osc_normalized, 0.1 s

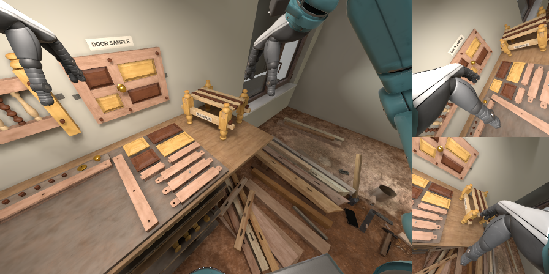R 455 -236 455, 0 0 -100, 100 0 0, 96, tips 15 -12 123, 21 106 124, 4 106 125. L 460 197 480, 0 0 -100, -100 0 0, 96, tips 15 12 123, 21 -106 124, 4 -106 125. Base. Head -13 41. Camera 129 -22 586, 73 -16 -66, -22 -98 0

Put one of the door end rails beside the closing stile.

[0.000, 0.000, 0.000, 0.000, 0.000, 0.000, -1.00, 0.000, 0.000, 0.000, 0.000, 0.000, 0.000, 0.000, 0.000, 0.000, 0.000, 0.000, 0.000, 0.000, 0.000, 0.000, -1.00, 0.000, 0.000, 0.000, 0.000, 0.000, 0.000, 0.000, 0.000, 0.000, 0.011, -0.017, -0.009, 0.000, 0.000]
